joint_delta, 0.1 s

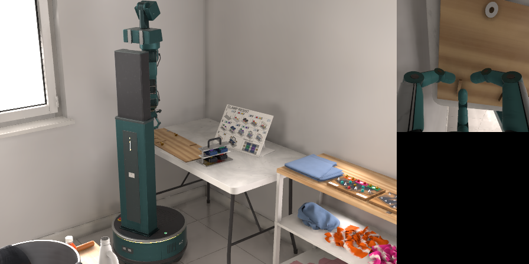R joints -36 10 70 9 -40 165, 406 251 46, 1 0 -100, -70 -71 0, 32, tips 0 -24 136, 21 12 136, -21 12 136. Torso joints 793. Base. Camera -2647 -1983 1288, 81 48 -32, 51 -86 0

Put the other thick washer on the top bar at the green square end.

R506506488509503490499t500500500i500500500m500500500 B529499457
